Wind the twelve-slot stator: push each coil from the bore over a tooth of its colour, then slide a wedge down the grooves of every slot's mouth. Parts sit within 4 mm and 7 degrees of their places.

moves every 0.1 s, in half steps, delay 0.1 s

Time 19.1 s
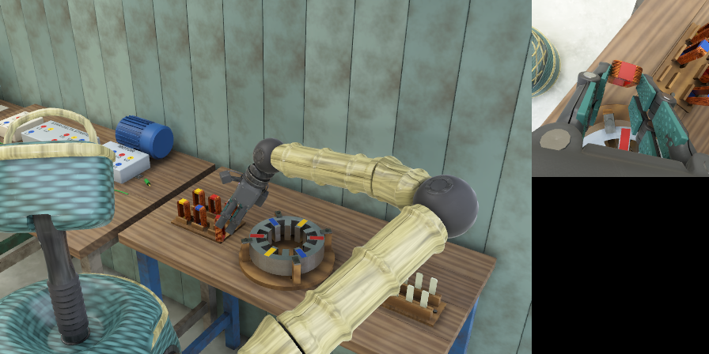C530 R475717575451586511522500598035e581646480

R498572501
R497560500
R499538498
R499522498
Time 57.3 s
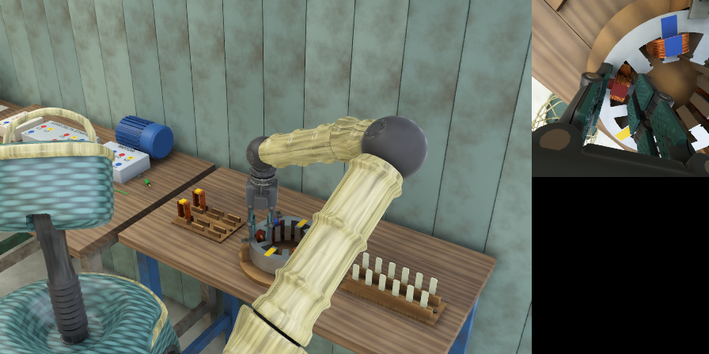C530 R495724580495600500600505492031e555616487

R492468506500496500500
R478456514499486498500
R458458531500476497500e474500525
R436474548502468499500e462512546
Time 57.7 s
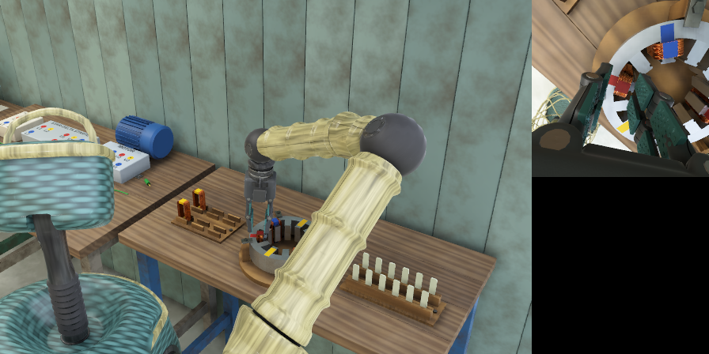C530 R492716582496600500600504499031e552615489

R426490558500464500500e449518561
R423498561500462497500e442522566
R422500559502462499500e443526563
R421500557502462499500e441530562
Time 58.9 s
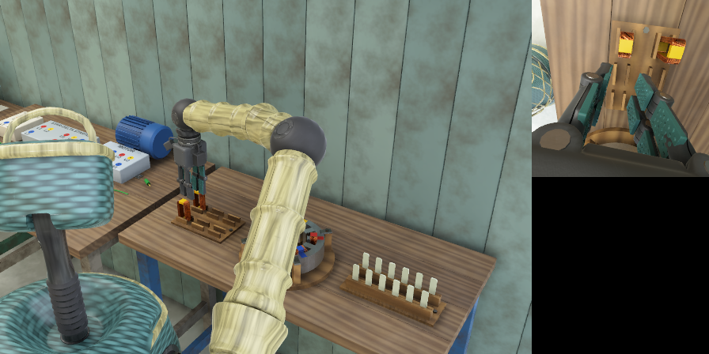C530 R445715620500600499568501573031e513633524

R473522520503482500500
R489522508
R498512501
R500506500500500500500
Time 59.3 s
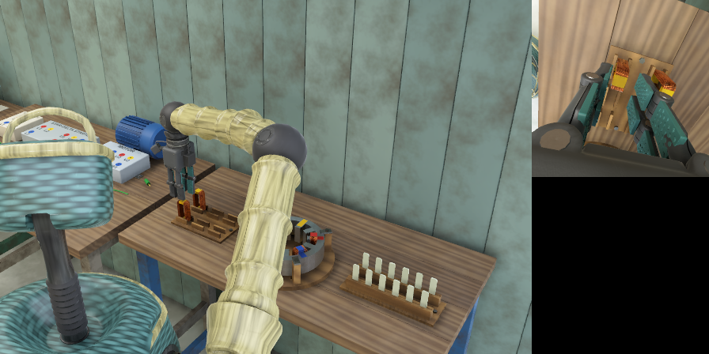C530 R438719625500600500557500582031e505639529

hold
hold
hold
R500506497
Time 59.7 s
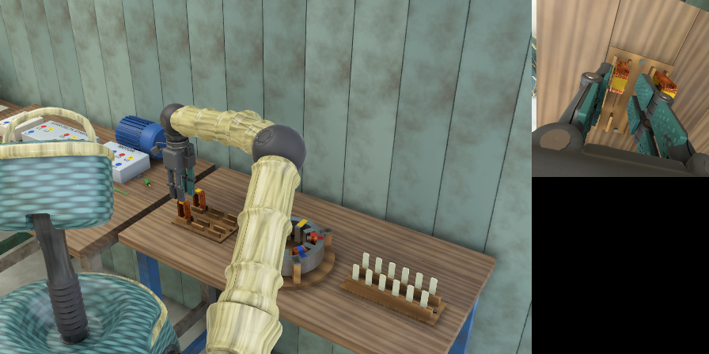C530 R438720625500600500557500582031e505639529

R500514497
R499520498
R499522498
R499518498
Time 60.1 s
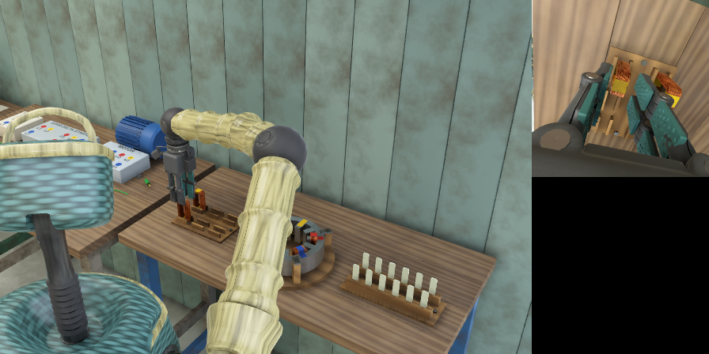C530 R438724625500600500557500582031e505640529

R500510500
hold
hold
hold
R499500498500500500469
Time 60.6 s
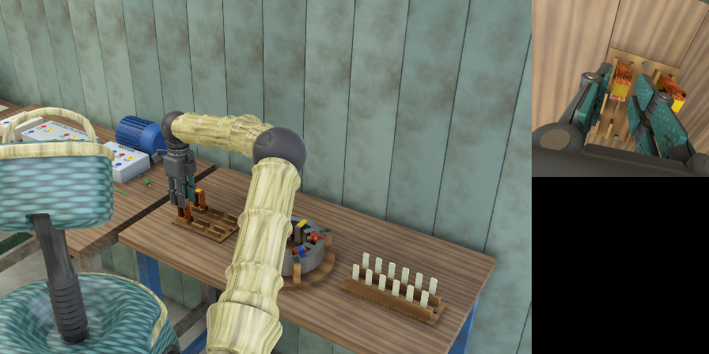C530 R438726625500600500557500582031e506641530

hold
hold
hold
hold
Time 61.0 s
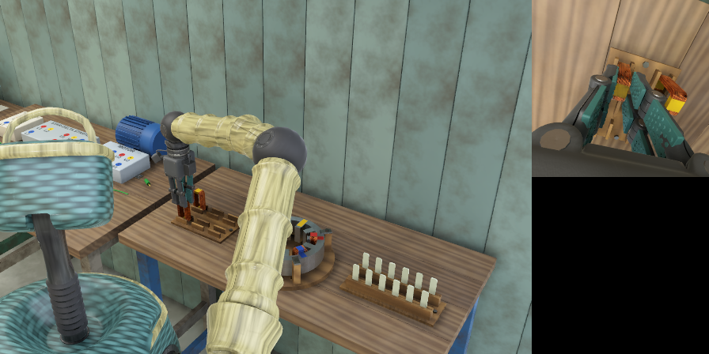C530 R438726625500600499557500582018e506641530

hold
R500492500
R500480500e503496498
R503456498e504484492
R508430494e508470484
R524418482e525460474
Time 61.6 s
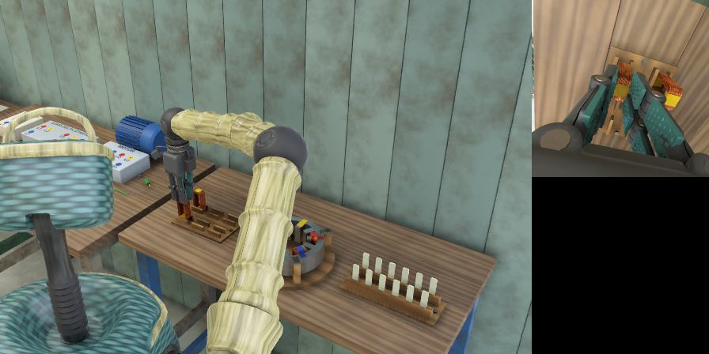C530 R438721624500600499557500582018e506639529

R551424464e551452462
R571444451e572454453
R582462443e583462450
R585478441e588470447
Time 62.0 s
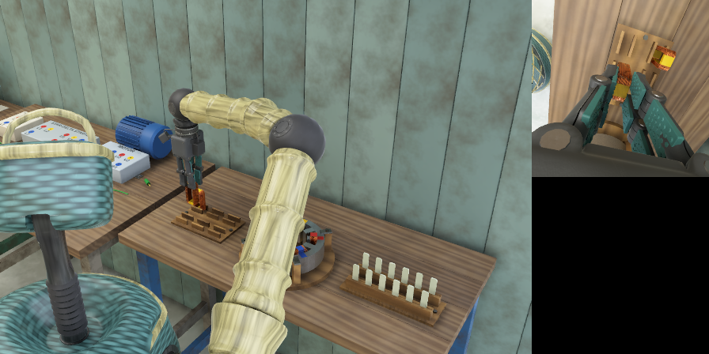C530 R450705616500600500557500582018e521627518

R587488439e586476445
R589496438e585482443
R589498438e584488442
R589500438e583492440
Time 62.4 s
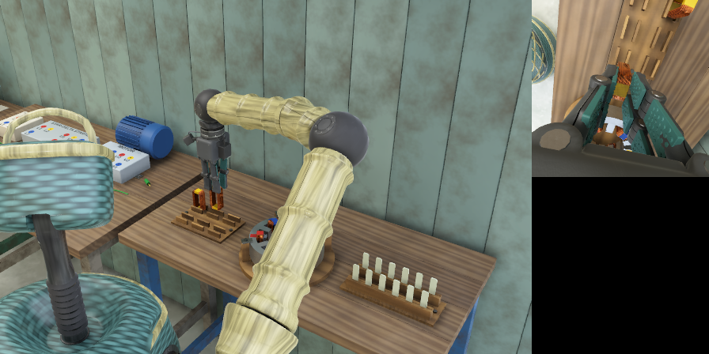C530 R467703604500600500557500582018e536623508

R589500438e579494438
R589500438e576496435
R589500438e574500432
R587500439e571504431
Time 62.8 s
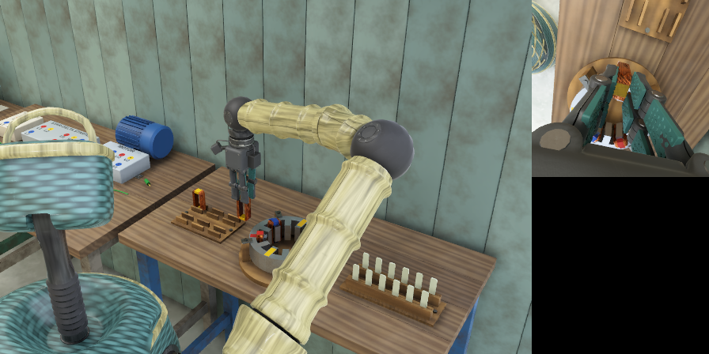C530 R486703590500600500557500582018e554622494

R585500441499500498500e568508431
R575506446e557512439
R557518459e544514455
R537544472e530520477
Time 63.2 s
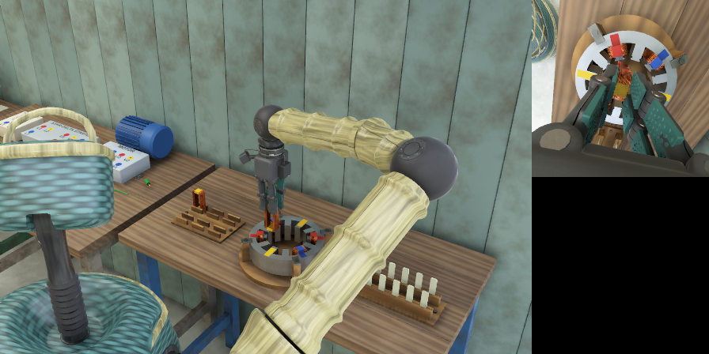C530 R506704576500600500557500582018e571625476

R516570488e517526502
R502580493e509528516
R493570490e505522514
R489546486
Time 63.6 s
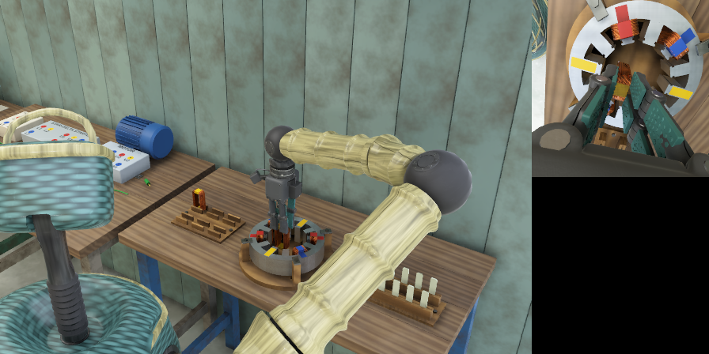C530 R509717573500600499557500582018e573629477

R488524484
R492508489
R496500495
R499498498
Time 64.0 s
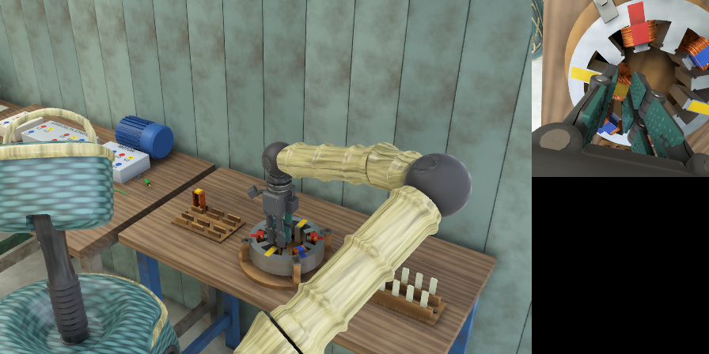C530 R507724570500600500557500582018e574630478

hold
hold
R495500496
R492500493
R494498492
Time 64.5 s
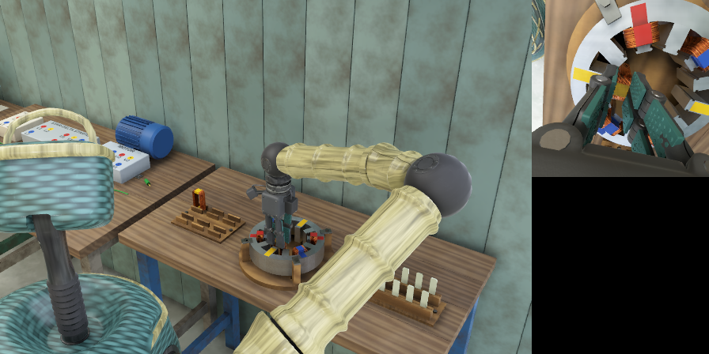C530 R507724570500600500557500582018e574630478

R494498492
R493500490
R490500487
R489498486
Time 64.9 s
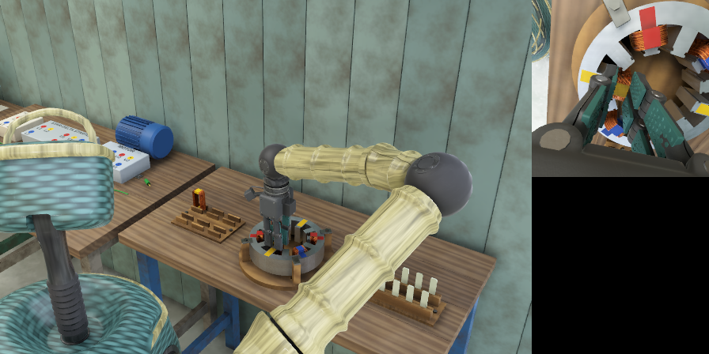C530 R505724568500600500557500582018e574630477

R488498484498500501500
R489498486496500501500
R492498489494500502500
R494500492495500504500e507510502
